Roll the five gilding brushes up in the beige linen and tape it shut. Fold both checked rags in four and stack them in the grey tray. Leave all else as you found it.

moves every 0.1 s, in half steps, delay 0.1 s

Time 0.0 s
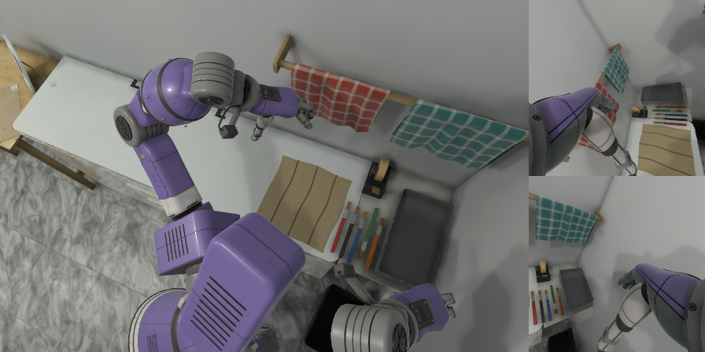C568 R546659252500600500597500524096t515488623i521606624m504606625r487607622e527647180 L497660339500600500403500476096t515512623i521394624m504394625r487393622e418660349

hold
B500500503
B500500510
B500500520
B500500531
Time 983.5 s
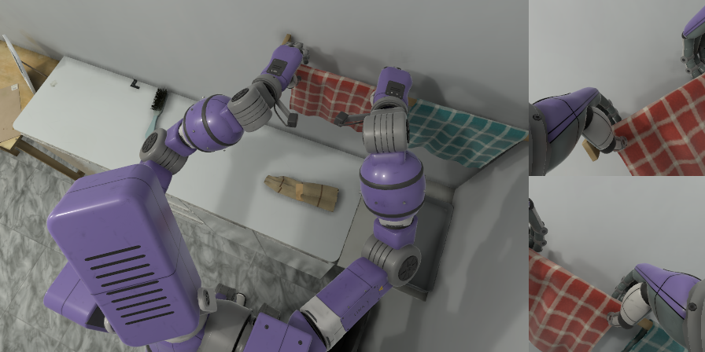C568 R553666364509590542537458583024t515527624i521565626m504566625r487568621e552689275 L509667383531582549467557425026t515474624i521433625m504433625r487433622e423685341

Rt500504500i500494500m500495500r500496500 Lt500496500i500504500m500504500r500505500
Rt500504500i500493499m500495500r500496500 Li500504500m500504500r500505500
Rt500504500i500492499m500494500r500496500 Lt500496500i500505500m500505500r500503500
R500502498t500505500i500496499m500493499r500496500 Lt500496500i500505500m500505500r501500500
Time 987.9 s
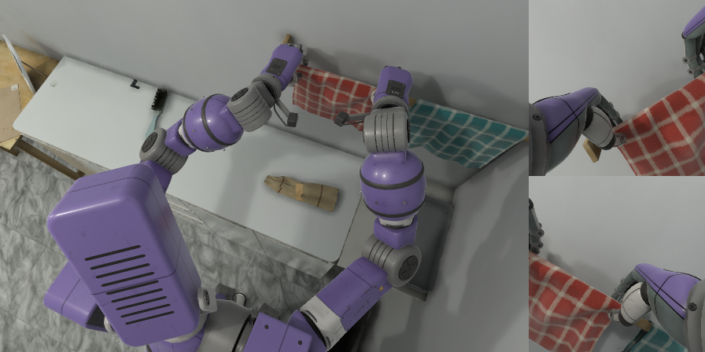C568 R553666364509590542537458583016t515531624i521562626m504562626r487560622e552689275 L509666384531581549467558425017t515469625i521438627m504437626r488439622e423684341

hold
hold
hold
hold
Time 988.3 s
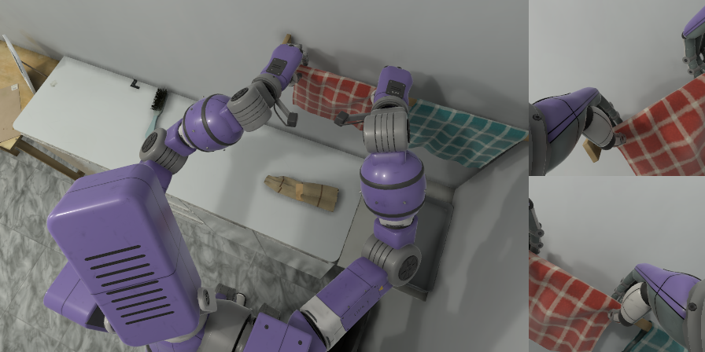C568 R553666364509590542537458583016t515531624i521562626m504562626r487560622e552689275 L509666384531581549467558425017t515469625i521438627m504437626r488439622e423684341

hold
hold
hold
hold
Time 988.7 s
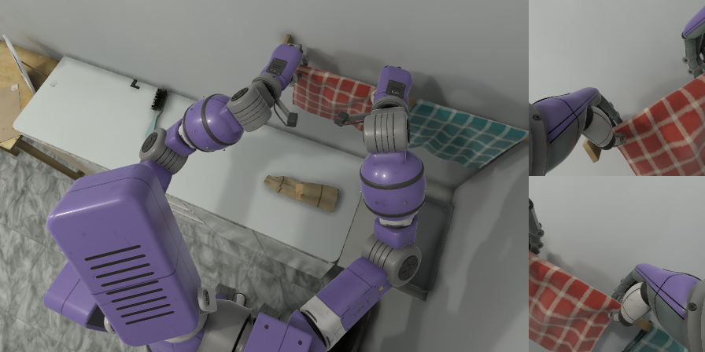C568 R553666364509590542537458583016t515531624i521562626m504562626r487560622e552689275 L509666384531581549467558425017t515469625i521438627m504437626r488439622e423684341

hold
hold
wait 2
R500504498t502515496i499487496m501492497r501496499 Lt501484495m501508497
R500502498t502516495i499486496 L500502498t501483495i500512496
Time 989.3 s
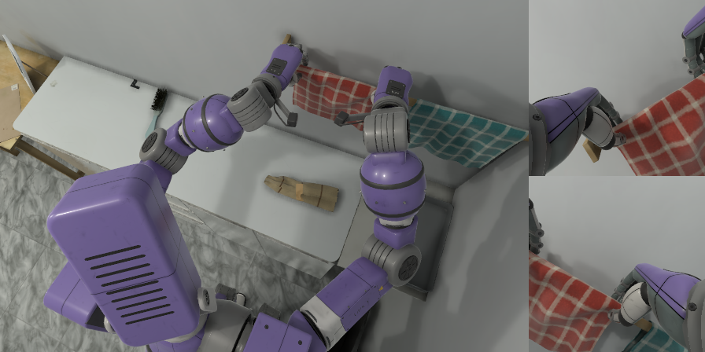C568 R553666364509590542537458583016t515531624i521562626m504562626r487560622e552689275 L509666384531581549467558425017t515469625i521438627m504437626r488439622e423684341

Lr500502499
R499500496 L500500498
Rt502517495 L499500496
R499498496r500496498 L499498496r500501500
hold
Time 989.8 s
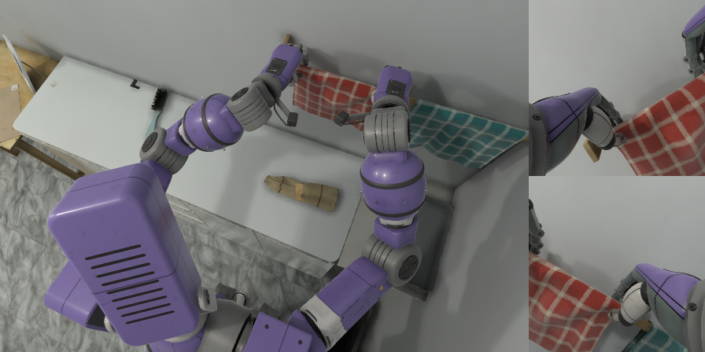C568 R553666364509590542537458583016t515531624i521562627m504562626r487560623e552688275 L509666383531582549467557425017t515469625i522438627m504437627r488439621e423684341

R499496494 L497496494
hold
R499498494t501514496i500488496r501498499
R500502498t500507498i500492497m500495498 L500500498t501487496i499510497m500506498
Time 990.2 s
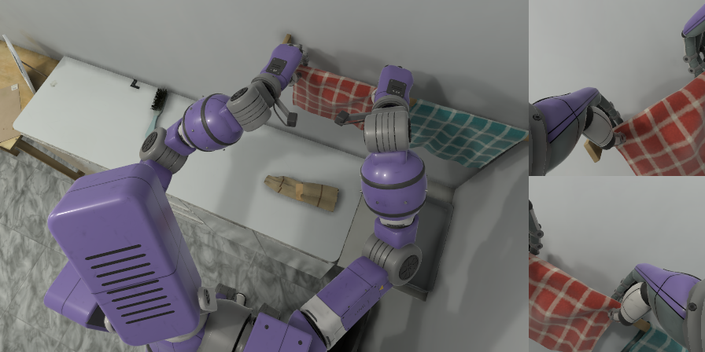C568 R553664363509590542537458583009t516535624i521559626m504560626r487557621e552687275 L508665383531581549467558425012t515466624i522439626m504439626r488440621e423684341

R500506502 L500504502t501495498i499506498
Rr500501501 Lt500496499
R500504502t500503499i500496499 L500504502t501495499i499506498
R502504500t501504499m500496499 Lt501493498r500501500
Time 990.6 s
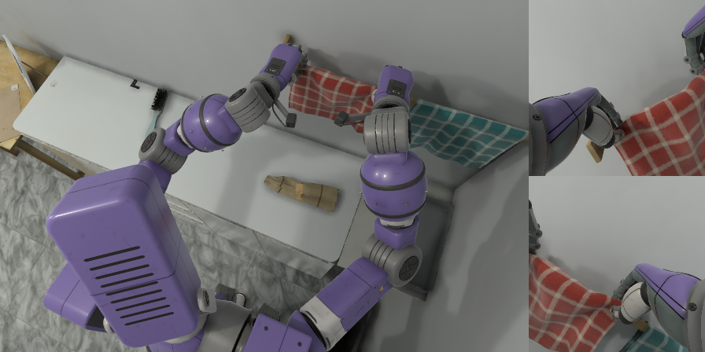C568 R553664363509590542537458583004t515538623i521556625m504559625r488557621e552687275 L508664382531581549467558425005t515462623i521442625m504441625r488440621e423684341

R502502500t501505499i500495499r500499500 L500504502t501492497i500507497m500504498
R500502500t501506498i499494498 L500502500t501491497i500508497m500505498
R500500500t501508497m500495498r500498499 Lr500501500
Rt501509497i499493497m500494498 L500502500
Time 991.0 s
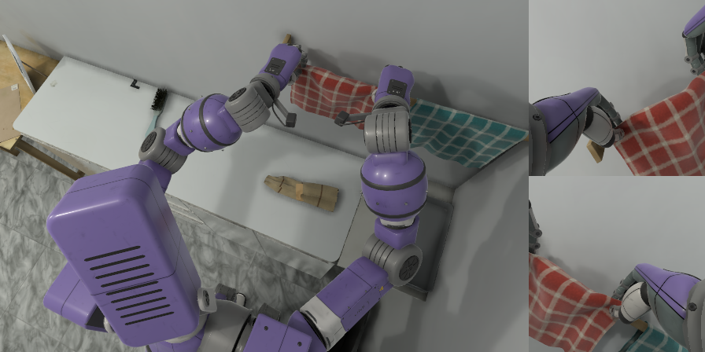C568 R553664363509590542537458583003t516539623i521555625m504559626r488557622e552687275 L508664382531581549467558425003t516460623i521443625m504442625r488441621e423683341

R500500498 L500502498
R500500498 L500500498r500501500
R500498498
Ri500493498 L500500500t501492497i499507498
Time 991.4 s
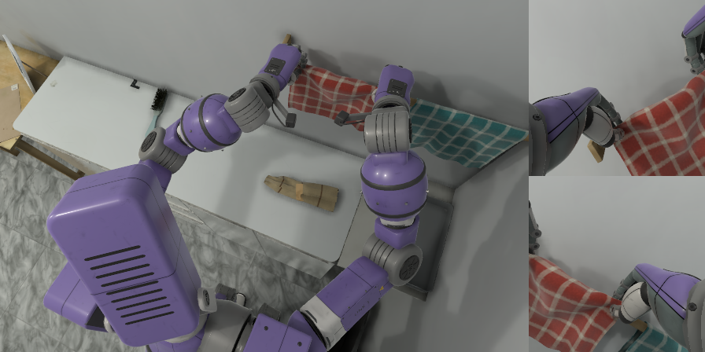C568 R553663363509590542537458583002t516540623i521555625m504559626r488556621e552687275 L508664382531582549467557425001t516460623i521444625m504444624r488442621e423683341

R500500500 Lr500501500
R500498498 L500500500
Rt501509497i499493497 L500500500t501492497
R500498498i499493497 L498498498r500501500
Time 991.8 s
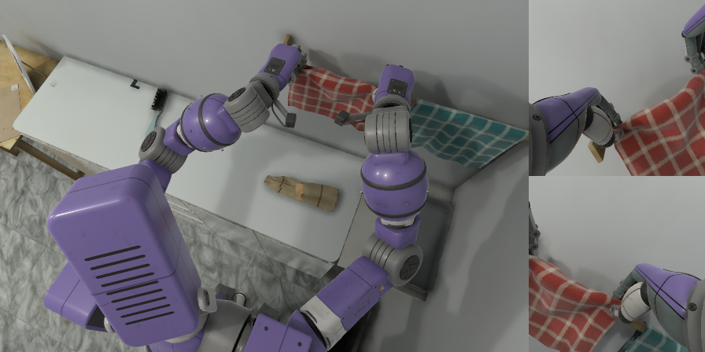C568 R553662362509590542537458583001t516540623i521554625m504557625r488556621e552686275 L508663382531582549467557425000t515460622i521445625m504444624r488443621e423683341

hold
hold
Lr500501500
hold
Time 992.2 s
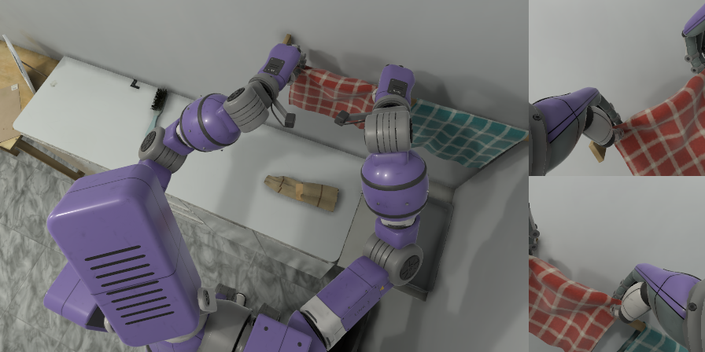C568 R553662362509591542537458583000t516540623i521554625m504555624r488556621e552686275 L508663381531582549467557425000t515460622i521445625m504444624r488444621e423683341

hold
Rm500497499 Lr500501500
hold
hold
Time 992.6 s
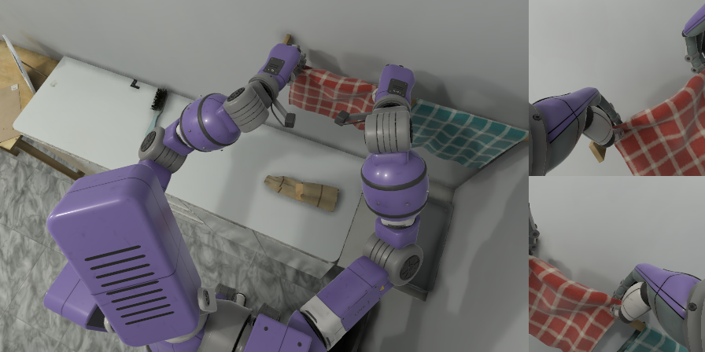C568 R553662362509590542537458583000t516540623i521554625m504555624r488556621e552686275 L508663381531582549467557425000t515460622i521445625m504444624r488445621e423683341

Lr500501500
hold
hold
Lr500501500
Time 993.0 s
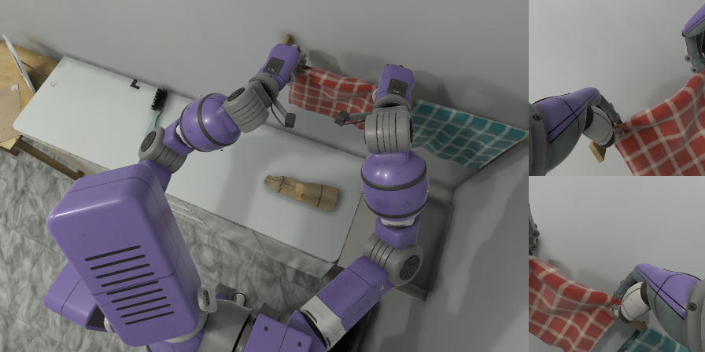C568 R553662362509590542537458583000t516540623i521554625m504555624r488556621e552686275 L508663381531582549467557425000t515460622i521445625m504444624r488446621e423683341

hold
hold
Lr500501500
hold
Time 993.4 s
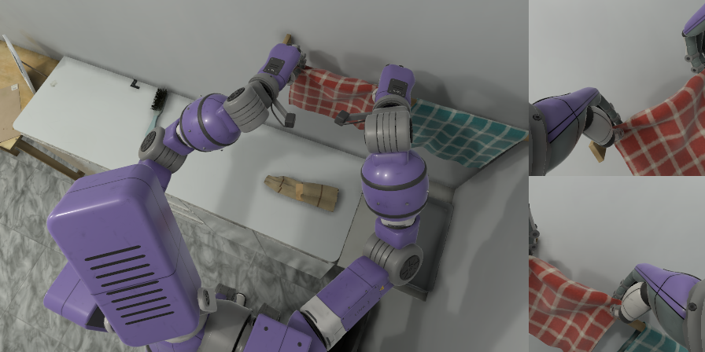C568 R553662362509590542537458583000t516540623i521554625m504555624r488556621e552686275 L508663381531582549467557425000t515460622i521445625m504444624r488447621e423683341

hold
Lr500501500
hold
Lt501491497
Lr500501500
hold
Li500507497m500503499
Lr500501500
hold
Li499507498
hold
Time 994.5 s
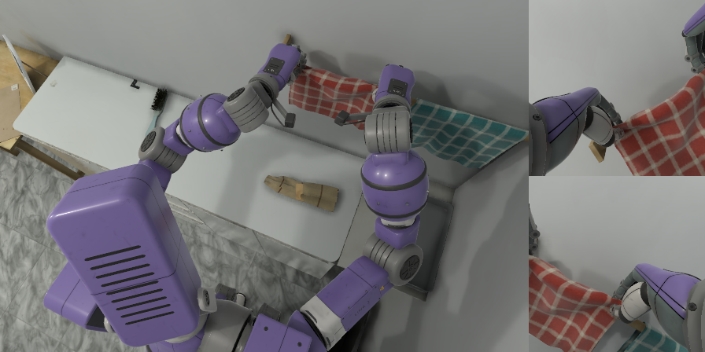C568 R553662362509590542537458583000t516540623i521554625m504554624r488556621e552686275 L508663381531582549467557425000t515460623i521445625m504445624r488450621e423683341

hold
Lr500501499
Li500507497
R499496496502500500500 L500496498r500501500
R496490490506500497500 L497490492e496486503
R491486481509500494500 L493484483
R485486470513500494500 L485480474498500502500
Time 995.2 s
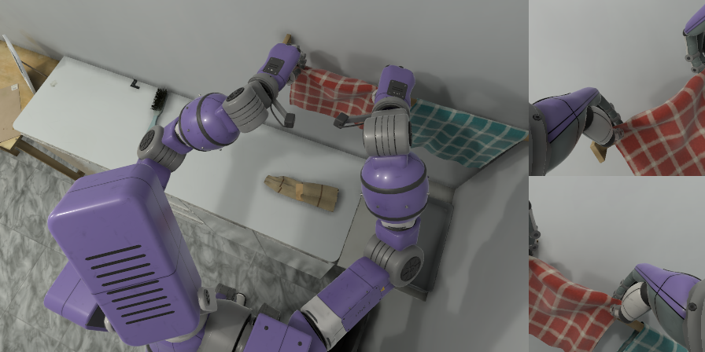C568 R552660360511589545536454581000t516540623i521554625m504554624r488556621e553687274 L507661380531582549467557425000t515460623i521445625m504445624r488451621e422681341

R483490462515500493500 L482484469
R483496458515500493500 L482492465
R479504461511500496500 L480502465
R480512465506500497500 L478510467
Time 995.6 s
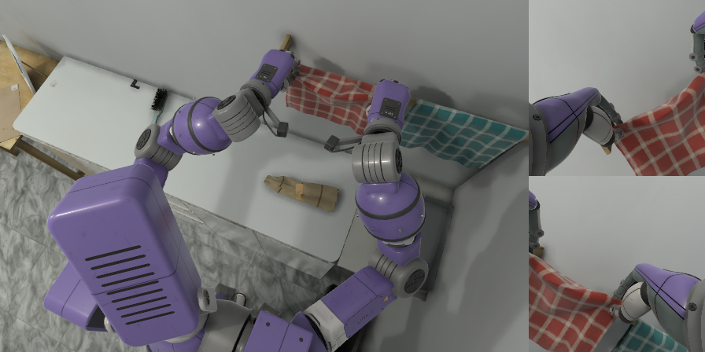C568 R548659352515582555534444575000t516540623i521554625m504554624r488556621e556693268 L503659372531582548466557425000t515460623i521445625m504445624r488451621e421681342

R480518469502500500500 L478518469500500500500
R479524471502500500500 L481524471502500500500
R481526473 L483526472502500500500
R481530473 L481530473
